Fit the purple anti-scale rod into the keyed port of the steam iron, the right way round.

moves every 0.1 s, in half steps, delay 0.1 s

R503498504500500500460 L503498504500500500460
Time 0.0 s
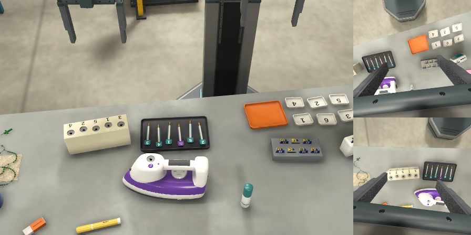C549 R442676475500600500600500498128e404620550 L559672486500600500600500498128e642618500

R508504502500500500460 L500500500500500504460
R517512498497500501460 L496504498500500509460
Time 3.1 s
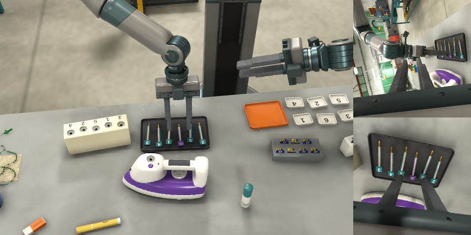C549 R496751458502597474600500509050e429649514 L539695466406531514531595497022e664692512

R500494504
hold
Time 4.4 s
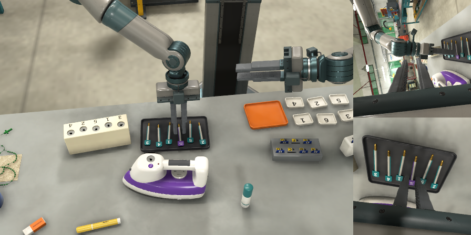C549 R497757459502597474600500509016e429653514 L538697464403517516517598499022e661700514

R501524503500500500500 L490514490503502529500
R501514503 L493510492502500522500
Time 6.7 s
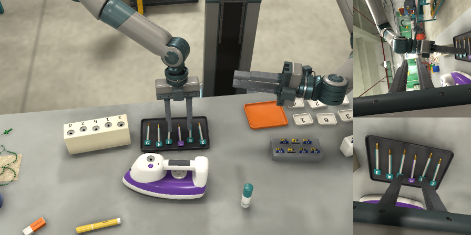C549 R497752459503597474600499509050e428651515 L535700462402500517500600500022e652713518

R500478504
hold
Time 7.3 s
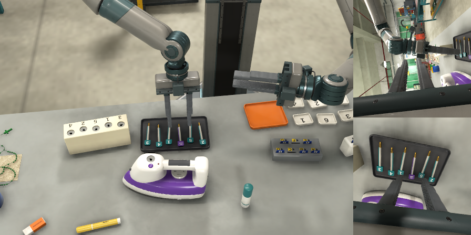C549 R497748459503597475600499509046e428647515 L535700462402500517500600500022e652713518

R501538494 L503508495
R501546494 L501508494
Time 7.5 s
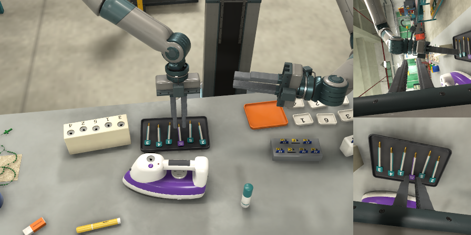C549 R497750459502597474600500508016e428648515 L536701461402500517500600500022e652713518

R500546496 L502506496
R501540498
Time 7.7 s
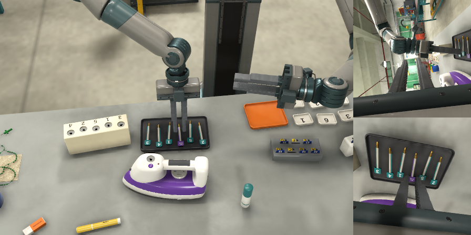C549 R497754458502597475600500508016e429650514 L536702460402500517500600500022e651713518

R500536500
R502532501
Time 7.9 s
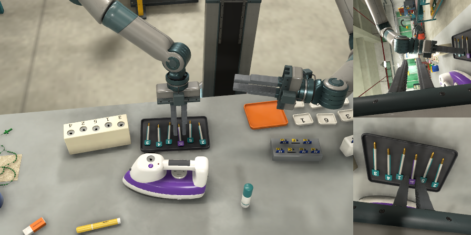C549 R497757457502597474600500508016e430653513 L536702460402500517500600500022e651713518

R502530501
R502524501
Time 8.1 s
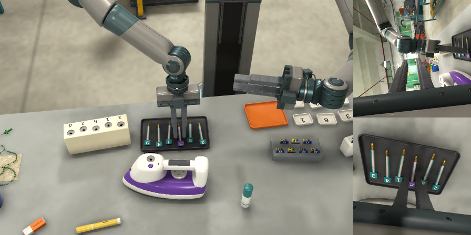C549 R497760457502597474600500508016e430655513 L536702460402500517500600500022e651713518

R501516503
hold
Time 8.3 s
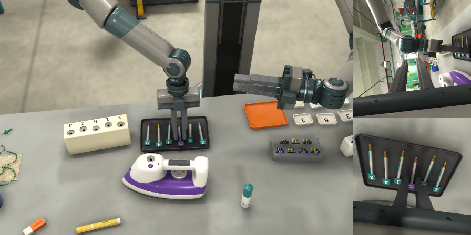C549 R497763457502597474600500508016e431656513 L536702460402500517500600500022e651713518

hold
hold
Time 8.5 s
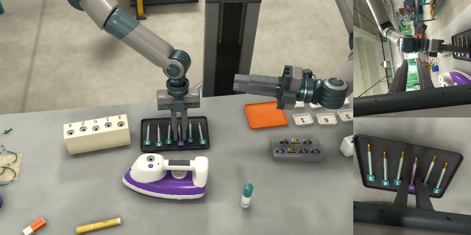C549 R497763457502597474600500508016e431657513 L536702460402500517500600500022e651713518

R501498503497500501484
hold
hold
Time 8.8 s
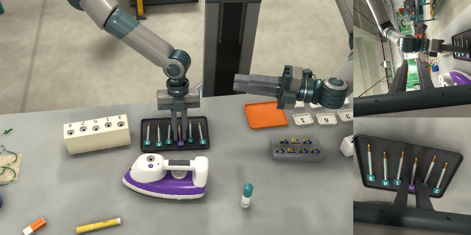C549 R497763457502596474600500508016e431657513 L536702460402500517500600500022e651713518

R499498502500500500500
hold
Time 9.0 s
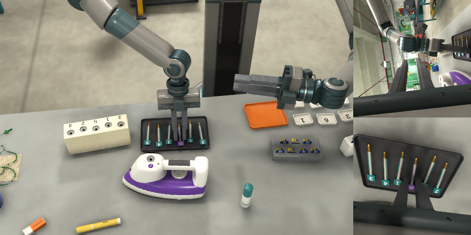C549 R497763457502596473600501508007e431657513 L536702460402500517500600500022e651713518

hold
R502498501
